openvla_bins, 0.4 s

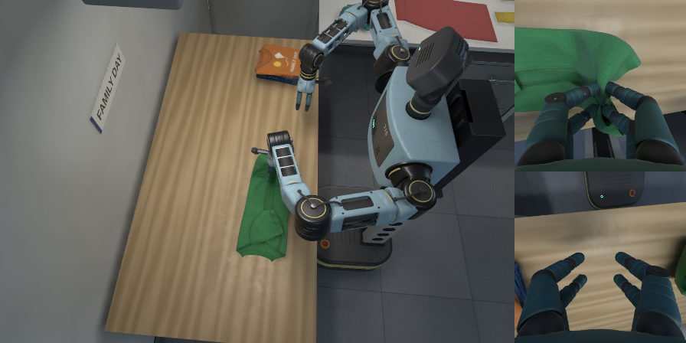R 184 -277 1393, -3 58 81, -17 80 -58, 41, tips 18 -29 131, 19 28 131, -19 28 131, -19 -28 131. L 73 -27 1306, 2 30 95, 17 -94 29, 2, tips 18 11 129, 19 -6 127, -19 -9 129, -19 8 128. Base. Camera 2039, 0 -44 -90

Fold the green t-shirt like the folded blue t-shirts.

128 128 128 128 128 128 95 128 128 128 128 128 128 128 128 128 128 128 128 123 146 98 146 130 127 0 128 128 128 128 128 128 128 128 128 128 128 128 128 128 128
